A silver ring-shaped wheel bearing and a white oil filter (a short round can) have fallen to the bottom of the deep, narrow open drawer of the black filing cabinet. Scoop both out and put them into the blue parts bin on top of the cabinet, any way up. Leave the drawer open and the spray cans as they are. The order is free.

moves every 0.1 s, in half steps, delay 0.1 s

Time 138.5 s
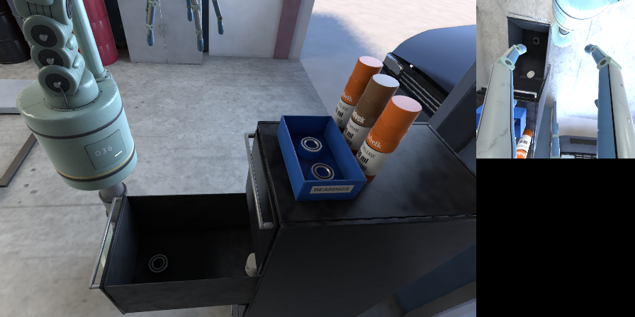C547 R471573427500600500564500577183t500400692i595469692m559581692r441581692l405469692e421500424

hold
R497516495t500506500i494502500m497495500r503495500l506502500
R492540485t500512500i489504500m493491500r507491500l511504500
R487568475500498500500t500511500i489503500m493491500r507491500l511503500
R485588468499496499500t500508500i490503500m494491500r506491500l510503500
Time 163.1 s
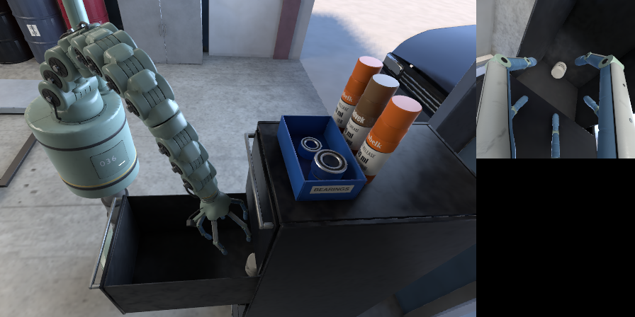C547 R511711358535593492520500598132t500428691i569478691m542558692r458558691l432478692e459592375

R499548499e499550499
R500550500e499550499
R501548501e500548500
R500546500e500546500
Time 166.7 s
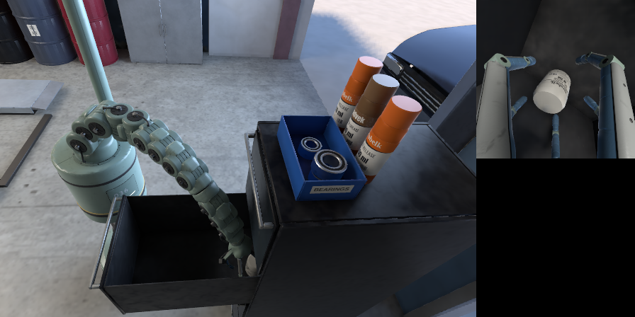C547 R536779360534594493520499598135t500426691i571477691m543559692r457559691l430477692e478668385

hold
R500502500
hold
hold
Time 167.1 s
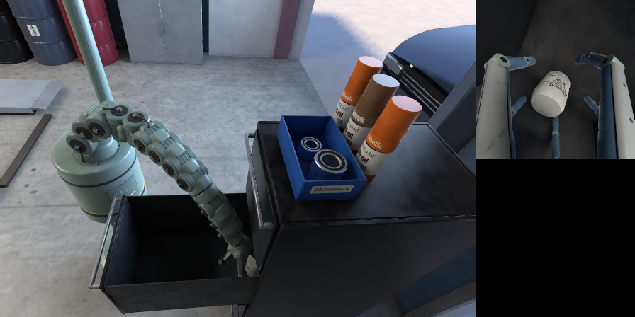C547 R536780360535594493521499598135t500426691i571477691m543559692r457559691l430477692e478669385

Rt500521502i481506501m488484501r512484501l519506501
hold
Rt500516500i481506500m489485500r511484500l518506500
Rt500507499m495493499r512484499l516505499
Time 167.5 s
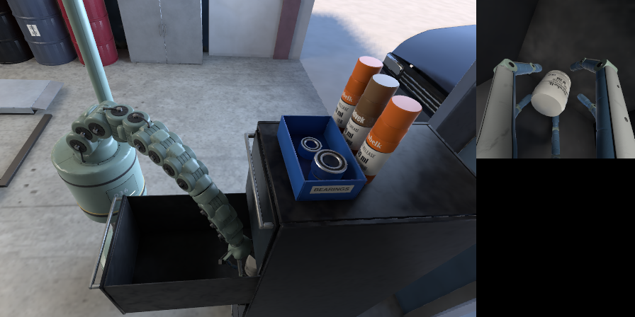C547 R536780360535593493521499598098t500447693i551483692m531543693r465548692l444482692e477669385

Rt500506498r511484499l519506499
Rt500503499r511484498l518506498
Rr507491498l514505497
Ri498501500r500501499l505502498
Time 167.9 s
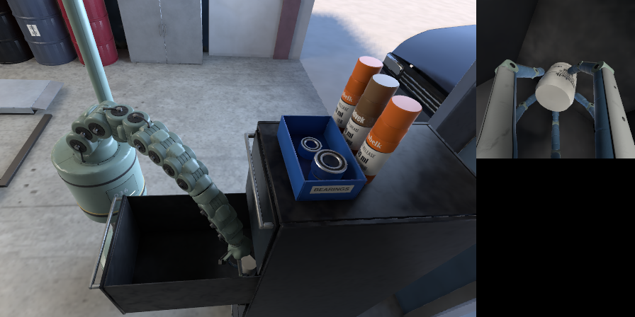C547 R536780360535594493521499598080t500452692i548484692m529540692r476533691l461487691e477669385

Ri496501500r495507500l498499499
Ri494502500r491512501l490497500
Ri493502499r494508501l485495500
Ri493502499r499501500l491497501
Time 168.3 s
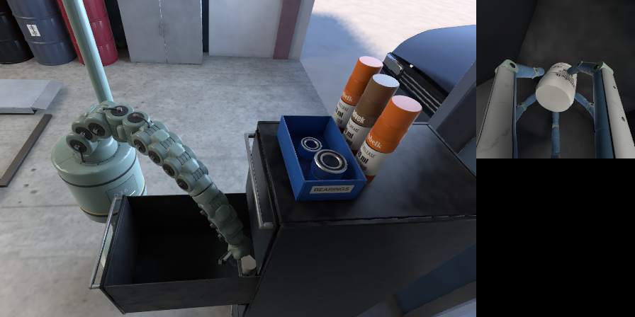C547 R536780360535594493521499598088t500452692i545486692m529540692r469543692l452484691e477669385

Ri496501499r502497500l500500501
Rt500502500i501500501m499498500r501499500l502501501
R504500501499500507500t500508500i501500500m496494500r503496500l506502500
R504498501498500517500t500512500i501500500m493490500r506492500l510503500
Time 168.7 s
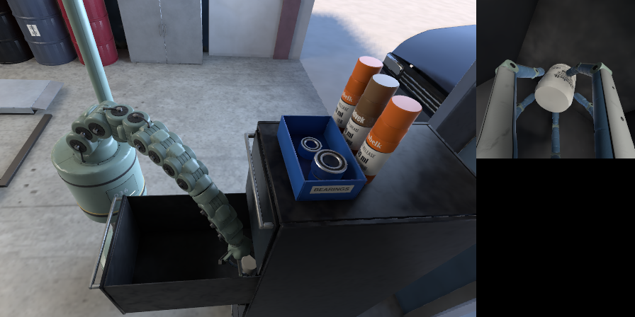C547 R536780361532595493520500598078t500457692i544486691m526536692r472539691l454485691e478669386

R501500501497500516500t500512500m493490500r507490500l511504500
Rt500499499m500500499r507490500l511504500
Rt500506498i494502499m495493498r504495499l505502499
R500502500t500522494i474508494m482476492r515479493l524508493
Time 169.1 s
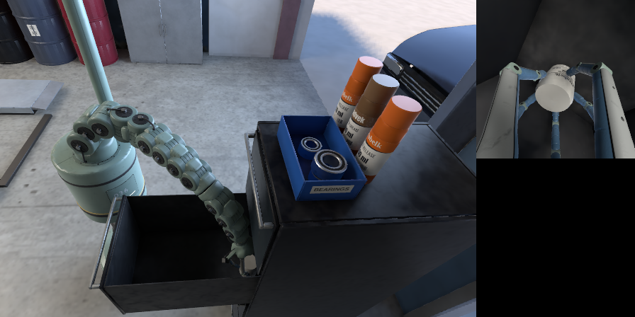C547 R536780360527596492521502598073t500458691i543486691m525535692r475534692l460487692e480672389

Rt500536489i456514486m472461483r526465485l541513485
Rt500541486i450516482m467455478r531458480l549516480
R501500501500500500500
R500496500
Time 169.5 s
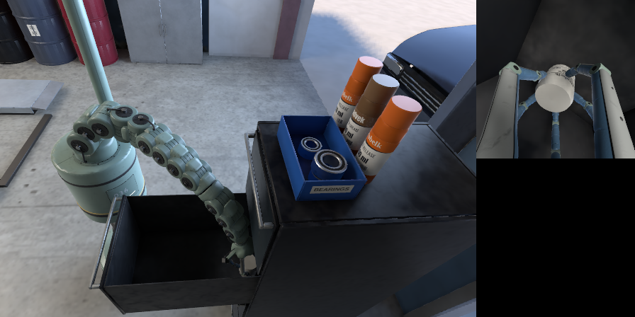C547 R535780360526596492520502598069t500460691i540487691m524533691r476533691l461487691e480672389

R496484499m469456479
R481468497
R463454494
R442452494
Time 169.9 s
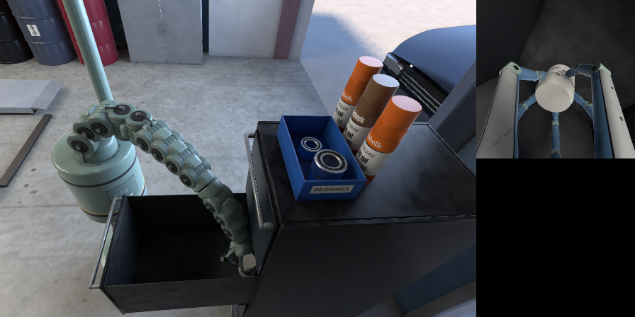C547 R532775360527596492521503598069t500460691i540487691m524533691r476533691l461487691e478663387

R433452491
R433458494
R442468497
R459478495
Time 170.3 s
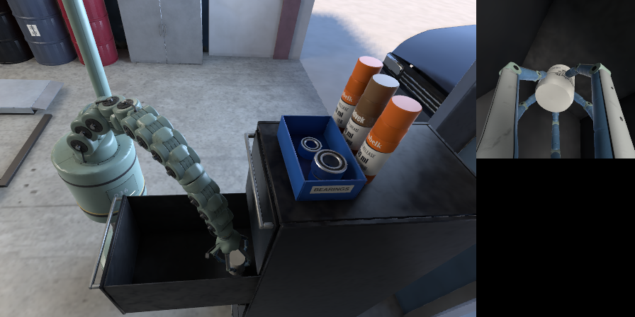C547 R518766359528596492520503598069t500460691i540487691m524533691r476533691l461487691e469649382

R480488496
hold
hold
R499498501
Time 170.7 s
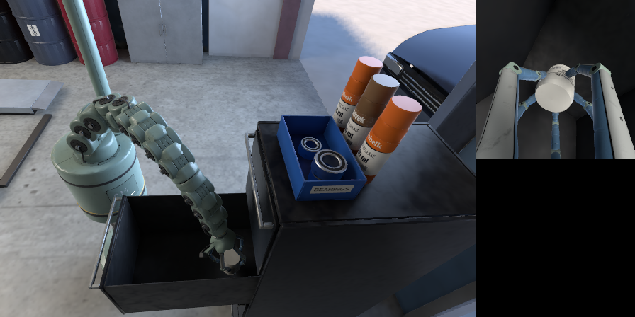C547 R516765358527596492521502598069t500460691i540487691m524533691r476533691l461487691e468647380

hold
Re500502506
R500496500
R500488500e500490503
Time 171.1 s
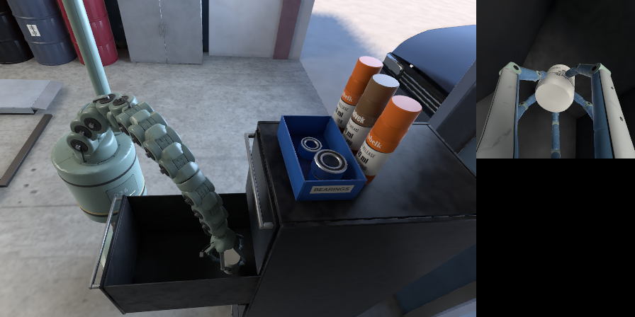C547 R516765359526596492520502598069t500460691i540487691m524533691r476533691l461487691e468647381

R500478497e500478500
R500466500i452515481m469456479l549515480e500466500
R500458500m469456479l549515480e500460500
R499450499m469455479l549515480e499452499
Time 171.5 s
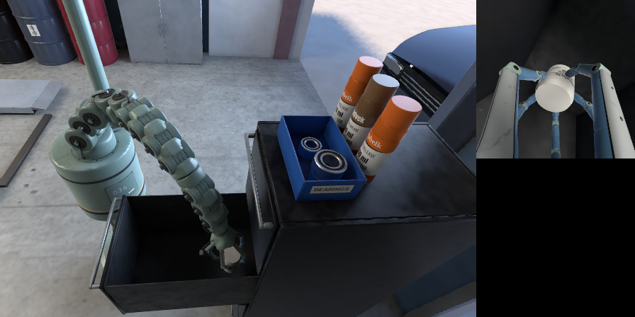C547 R516759359526596492521502598069t500460691i540487691m524533691r476533691l461487691e468641381

R500446500m469455479l549515480e499448499
R500452500m469455479l549514480e500452500
R500456500i452515482m470455479l549514480e500456500
R500456500i452515482m470455479l549514480e500456500
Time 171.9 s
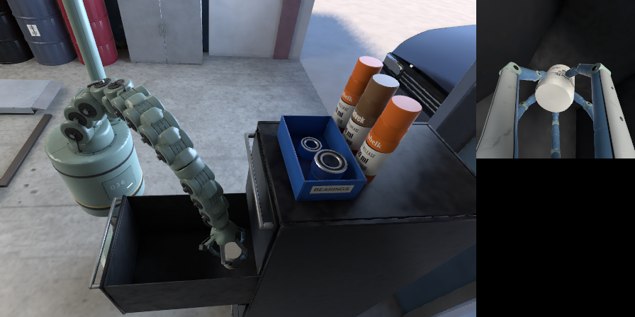C547 R516749359526596492520502598069t500460691i540487691m524533691r476533691l461487691e467631381

R500454500m470455479l549514480e500454500
R500454500i452515481m470455479l549514480e500454500
R500452500i452515481m470455479l549514480e500452500
R499452501i452515481m470455479l549514480e500452500
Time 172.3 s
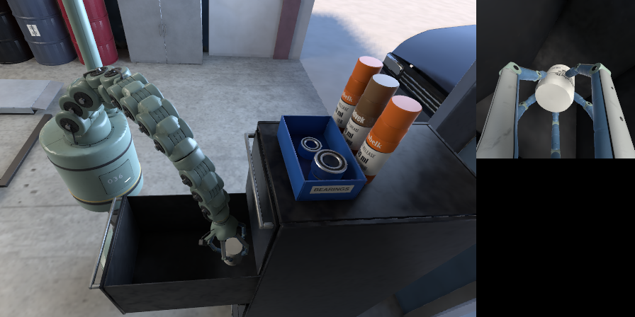C547 R516739358526596492520502598069t500460691i540487691m524533691r476533691l461487691e467622381

R500452500i452515482m470455479l549514480e500452500
R500452500i452515482m470455479l549514480e500452500
R500452500i452515481m470455479l549514480e500452500
R500448500i452515481m470455479l549514480e499450499
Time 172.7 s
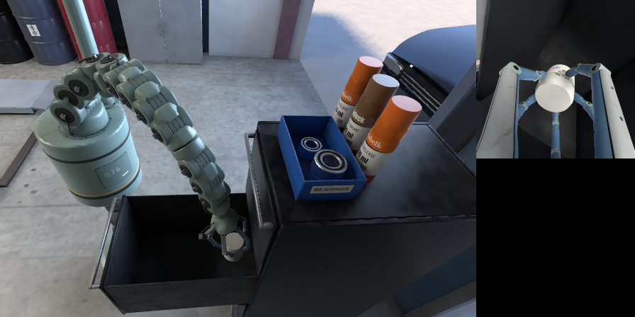C547 R516729359526596492520502598069t500460691i540487691m524533691r476533691l461487691e467612381

R499456499i452515481m470455479l549514480e499456499
R499458499i452515481m470455479l549514480e500458500
R499454501i452515481m470455479l549514480e500454500
R501456501i452515481m470455479l549514480e501456501
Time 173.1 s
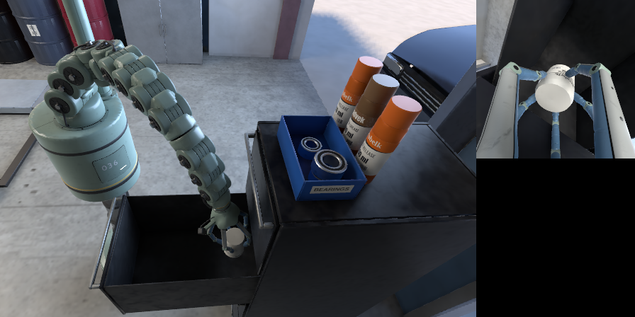C547 R516720359526596492520502598069t500460691i540487691m524533691r476533691l461487691e467602381

R500454500i452515481m470455479l549514480e500454500
R500454500i452515481m470455479l549514480e500454500
R500452500i452515481m470455479l549514480e500452500
R499452501i452514482m470455480r531459480l549514480e500452500
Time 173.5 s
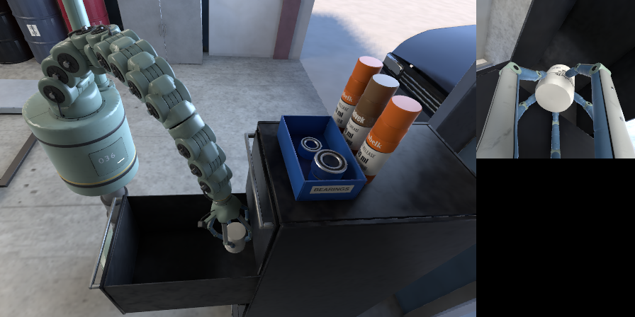C547 R516709359527596492520502598069t500460691i540487691m524533691r476533691l461487691e467593381

R500454500i452514482m470455480l549514480e500454500
R499460499i452514481m470455479l549514480e501460501
R500470500t500540486i451514481m471455479l549514480e501468501
R500478500i452514481m471455479l549513480
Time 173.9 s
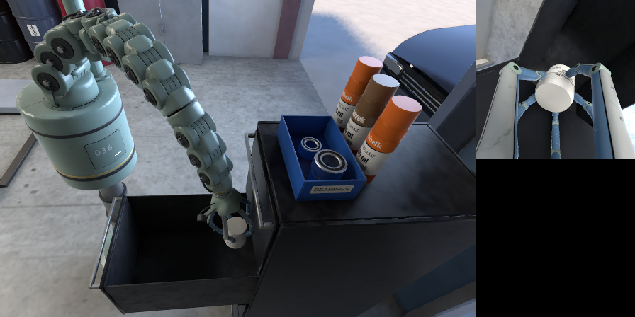C547 R516702359527596492521502598069t500460691i540487691m524533691r476533691l461487691e468585381

Ri452514481m471455479l549513480
Ri451514481m471455479l549513480
Ri451514481m471455479l549513480
Ri451514481m471455479l549513480
Ri451514481m471455479l549513480
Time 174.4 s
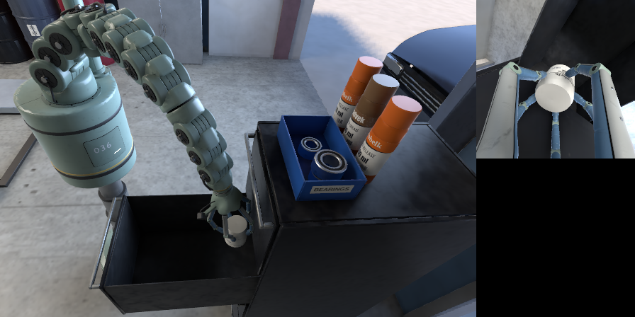C547 R516701358526596492521502598069t500460691i540487691m524533691r476533691l461487691e468584381

Ri451514481m471455479l549513480
R497488500i451514481m471455479l549513480
R493462502i451514482m471455480l549513480
R482434503i451514482m471455480l549513480
R466410505i451514481m471455479l549513480
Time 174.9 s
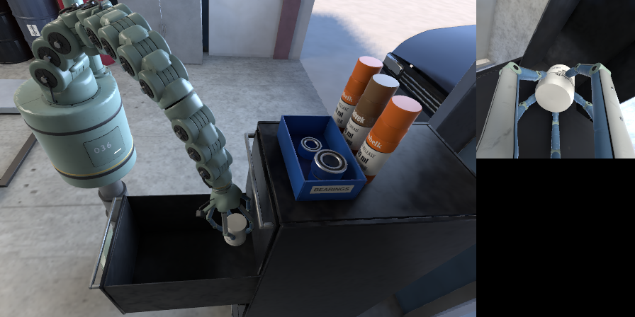C547 R514695359527596492521503598069t500460691i540487691m524533691r476533691l461487691e465577380

R455398506i451514481m471455479l549513480
R448394505i451514481m471455479l549513480
R447394506i451514481m471455480l549513480
R449392506i451514481m471455480l549513480
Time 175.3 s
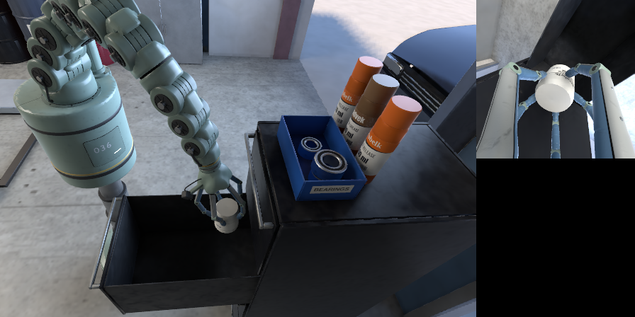C547 R504674360527596491521503598069t500460691i540487691m524533691r476533691l461487691e453556378

R455392508501498499500i451514481m471455480l549513480
R465390509500496497500i451514481m471455479l549513480
R475388513498494496500i451514481m471455479l549513480
R492384515498494493500i451514481m471455480l549513480
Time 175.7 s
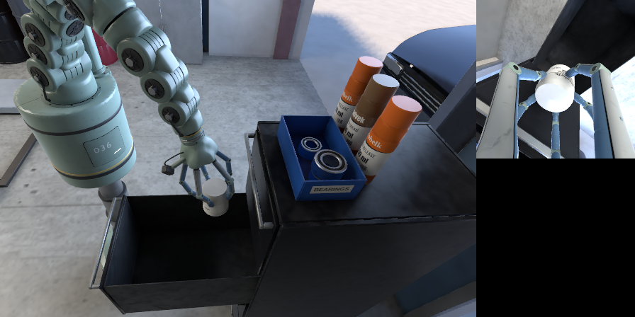C547 R496651362530595490519504598069t500460691i540487691m524533691r476533691l461487691e439538381

R505386518498494493500i451514481m471455480l549513480
R520388520498492493500i451514481m471455480l549513480
R532390521497492492500i451514481m471455480l549513480
R542394521495492490500i451514481m471455480l549513480
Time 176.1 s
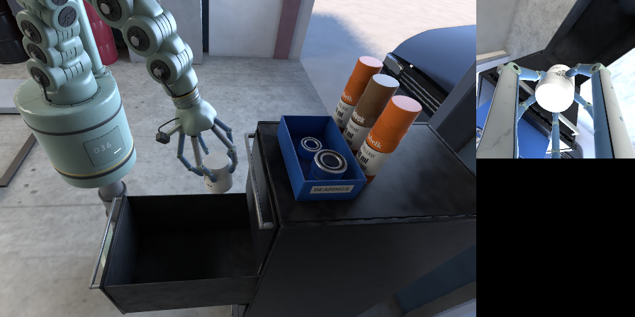C547 R500628365535593489514506599069t500460691i540487691m524533691r476533691l461487691e430525386

R552396522495492490500i451514481m471454480l549513480
R557402526495492490500i451514481m472454480l549513480
R567408524495492490500i451514481m472454480l549513480
R573418527497494492500i451514481m472454480l549512480
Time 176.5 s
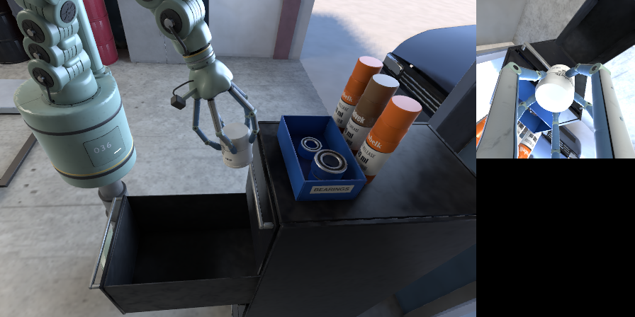C547 R512608370542590488509509599069t500460691i540487691m524533691r476533691l461487691e432518393

R582422525497494492500i451514481m472454480l549512480
R589432526497496492500i451514481m472454480l549512480
R592446528497498495500i451514481m472454480r530459480l549512480
R598458528i451514481m472454480l549512480
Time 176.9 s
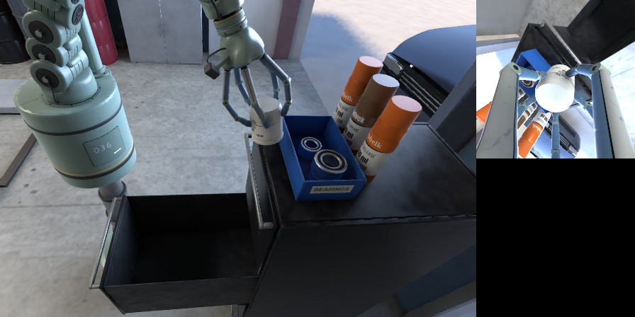C547 R532592377545588489506510599069t500460691i540487691m524533691r476533691l461487691e445518400

R601472528i451514481m472454480l549512480
R595486525i451514481m472454480l549512480e590544534
R582494519i450514481m472454480l549512480e576548522
R563502513i450514481m472454480l549512480e563550510
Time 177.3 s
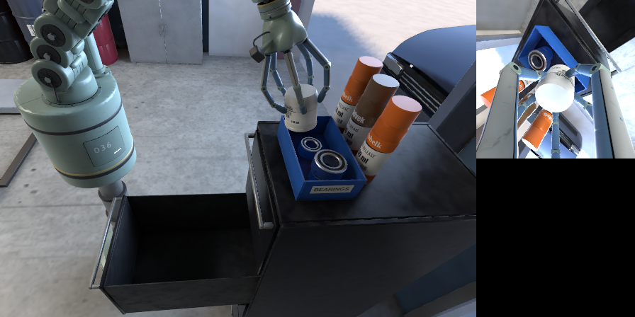C547 R549589381545588488506510599069t500460691i540487691m524533691r476533691l461487691e465528407

R543502511i450514480m472454479l549512480
R523502507i450514480m472454479l549512480
Ri450514481m472454480l549512480
R499498499i450514481m472454480l549512480
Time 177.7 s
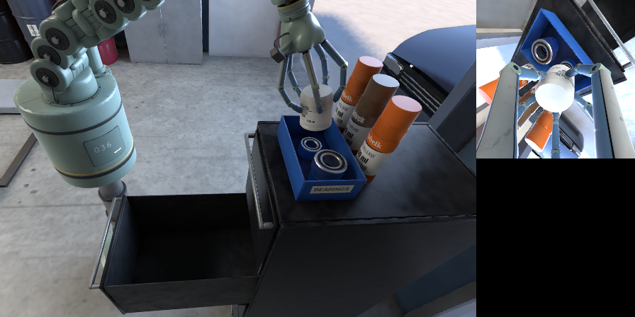C547 R555590383546588488506510599069t500460691i540487691m524533691r476533691l461487691e472535408

Ri450514480m472454479l549512480
Ri450514480m472454479l549512480
R508506499500498500500i450514480m472454479l549512480
R518520500499496501500i450514480m472454479r530460480l549512480
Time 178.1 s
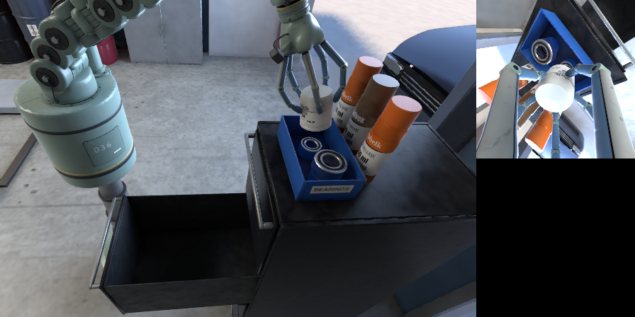C547 R555590383546588488506510599069t500460691i540487691m524533691r476533691l461487691e472536408

R523542501499494504500i450514480m472454479r530460480l549512480e530550484
R523554501499490504500i450514480m472454479r530460480l549512480e517532481
R510552501499490504500i450514480m472454480r530460480l549512480e515524486
R504540501499492504500i450514480m472454480r530460480l549512480e514526491
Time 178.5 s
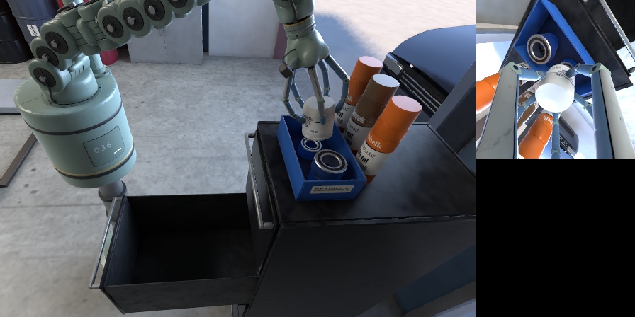C547 R559600383544589490500512599069t500460691i540487691m524533691r476533691l461487691e478545405

R503530500500496506500i450514480m472454479r530460480l549512480e508524491
R500522497i450514480m472454479r530460480l549512480e511520491
R499512499501498501500i450514480m472454480r530460480l549512480e504512496
Ri450514480m472454480r530460480l549512480e501506499
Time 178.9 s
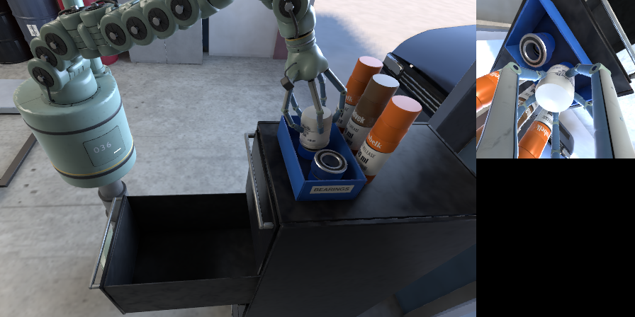C547 R559606383541591491497511599069t500460691i540487691m524533691r476533691l461487691e480550404

Rt500539487i450514480m472454480r530460481l549512480
Ri450514480m472454480r530460481l549512480
Ri450514480m472454480l549512480
Ri450514480m472454480l549512480
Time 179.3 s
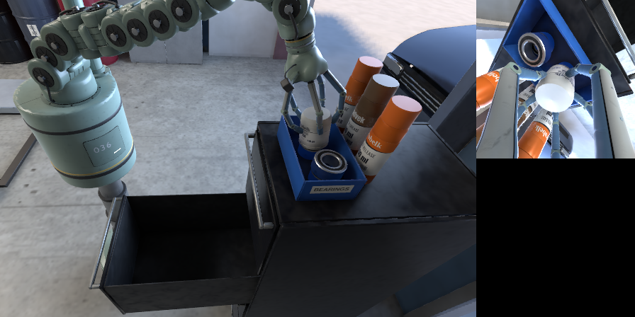C547 R559606383541591491497511599069t500460691i540487691m524533691r476533691l461487691e480550404

Ri450514480m472454480l549512480
Ri450514480m473454480l549512480
R500498503i450514480m473454480l549512481
Ri450514480m473454480l549512481e499494501
Ri450514480m473454480r530460481l549512481
Ri449514480m473454480r530460481l549512480
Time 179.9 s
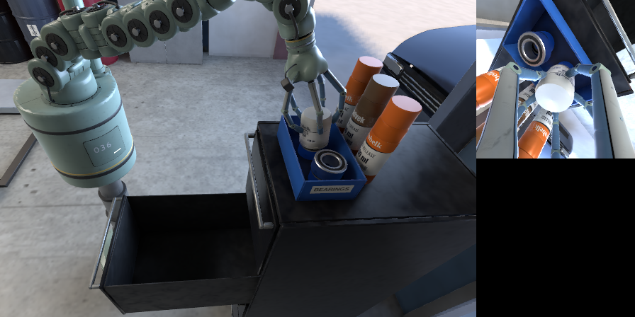C547 R560606384541591491497511599069t500460691i540487691m524533691r476533691l461487691e480549404

Ri449514480m473454480r530460481l549511480
Rt500527493i466510490m482469490r520473490l533508490
Rt500506499i492502499m495492499r505493499l508502499
Rt500499500i501500500m500501500r500501500l499500500
Rt500499500i501500500m501501500r499501500l499500500
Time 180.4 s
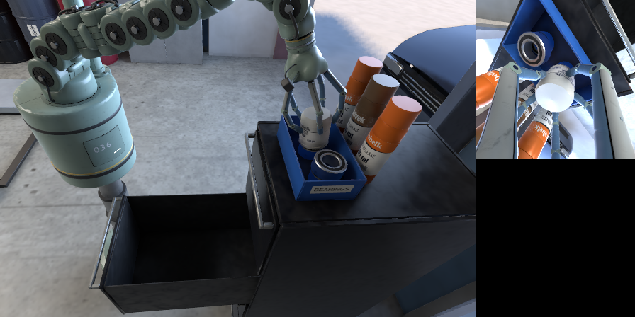C547 R560606384541591491497511599073t500458692i542486691m525535692r475535691l459487691e480549404

Rt500499500i501500500r499501500l499500500
Rt500498500i501500500m501501500r499501500l498499500
Rt500493500i506498500m503505500r497505500l495498500
Rt500488500i511496500m507509500r493509500l488496500
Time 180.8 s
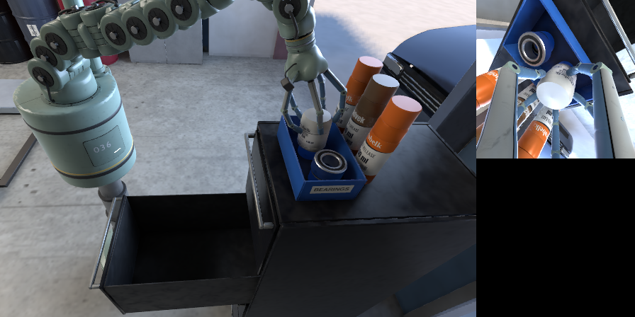C547 R560606384541591491497511599079t500454692i545485691m527537692r473537691l456486691e480549404

Rt500485500i515495500m509512500r491512500l485495500
R500500500t500485500i515495500m509512500r491512500l486495500
Ri508497500
hold
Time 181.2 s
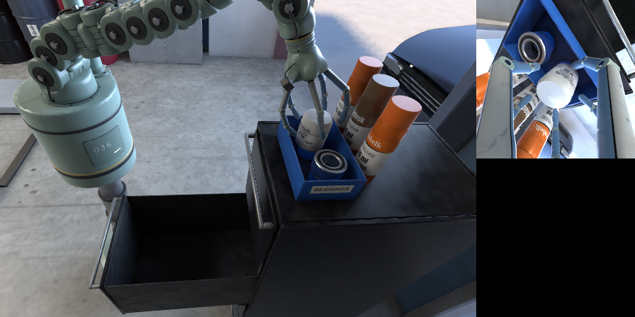C547 R559606384541591491497511599117t500435692i562480691m538552692r462552692l438480692e480549404

hold
hold
R499492499
R497474497498500496500e488474495
R489452498e470448500
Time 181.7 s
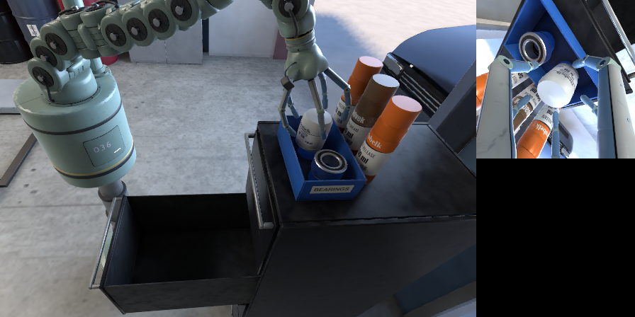C547 R560603384542590491497512599118t500435692i562480691m538552692r462552691l438480692e479548403

R464430498e460428502
R448428502501500501500e454424504
R446456503e452428509
R455482506500500503500e455444508
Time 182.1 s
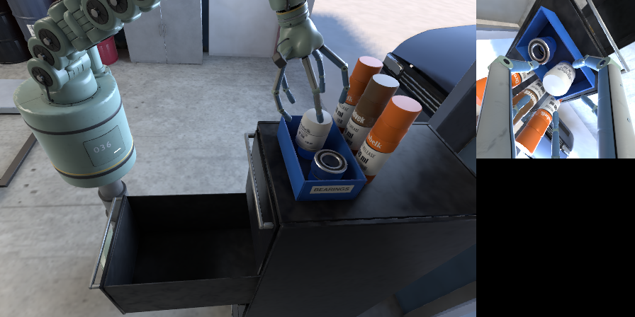C547 R551591384543590491497511599118t500435692i562480691m538552692r462552691l438480692e468531405

R461494508e461454508
R461494505500500503500
R458496508502500504500
R447498509
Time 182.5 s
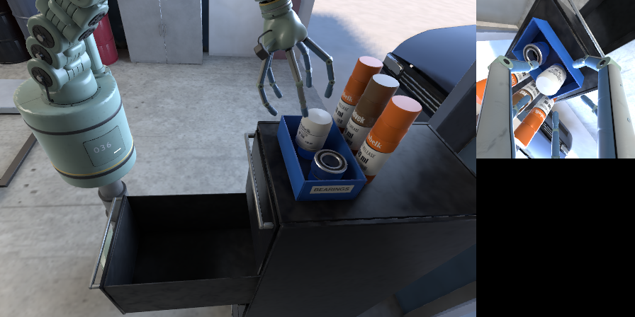C547 R542590385542590491497511599118t500435692i562480691m538552692r462552691l438480692e459522407

R434504511
R431504511
R443504511
R468504506
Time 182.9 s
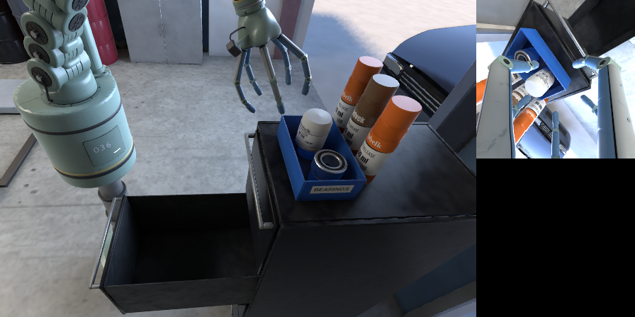C547 R529591387542590491497511599118t500435692i562480691m538552692r462552691l438480692e447514409

hold
hold
hold
hold
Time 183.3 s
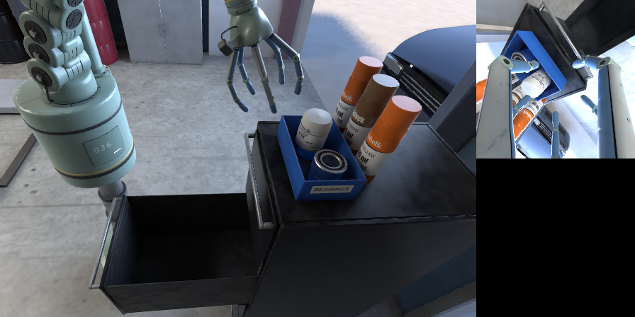C547 R528591388541591491497511599118t500435692i562480691m538552692r462552691l438480692e445513410

hold
hold
hold
hold
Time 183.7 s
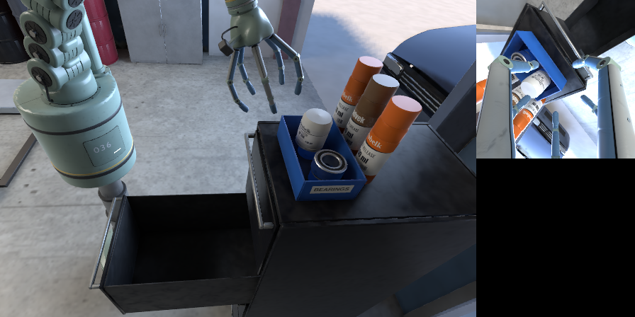C547 R528591388541591491497511599118t500435692i562480691m538552692r462552691l438480692e446513410

hold
hold
hold
hold
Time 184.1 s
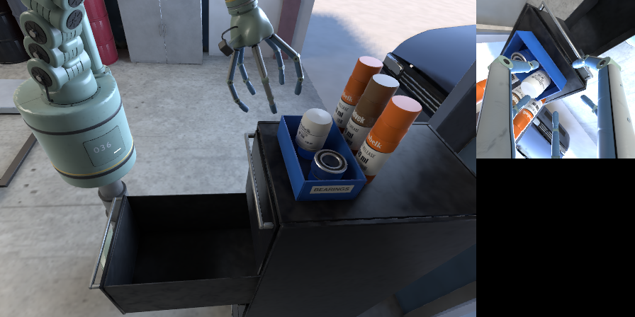C547 R528591388541591491497511599118t500435692i562480691m538552692r462552691l438480692e446513410

done
